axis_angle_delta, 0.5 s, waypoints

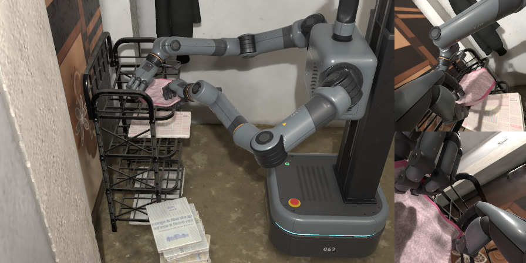R 769 -81 617, 43 16 -89, 28 91 30, 26, tips 17 25 123, 25 67 125, 6 68 124, -14 67 121. L 617 -60 617, 32 -34 -88, -58 66 -47, 24, tips 17 -27 123, 25 -67 124, 6 -67 125, -14 -67 121. Camera 468 1401 1544, 4 -80 -59, -100 -4 -1

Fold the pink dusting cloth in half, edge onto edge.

right position: -0.7 -0.5 2.4; gripper: 4.1; thumb: 0.0 -0.7 0.0; index: 0.1 0.8 0.0; middle: 0.0 0.8 0.0; ring: -0.1 0.8 0.0
left position: -1.3 0.9 1.2; gripper: 4.2; thumb: 0.0 0.9 0.0; index: 0.1 -0.9 0.0; middle: 0.0 -0.9 0.0; ring: -0.1 -0.9 0.0
